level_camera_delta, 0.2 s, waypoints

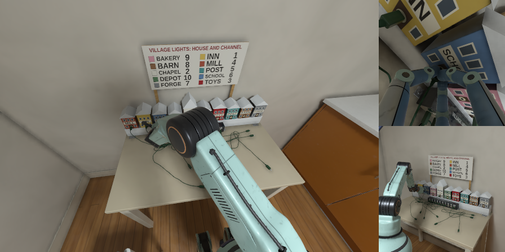R -191 595 606, -10 48 87, 84 -43 33, 1, tips 0 -12 145, 0 0 140, -10 7 145. Base. Camera 1503, 0 71 70, 100 0 0

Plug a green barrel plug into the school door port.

R500500499500500500499t500499500i501501500m499500500 B500500500
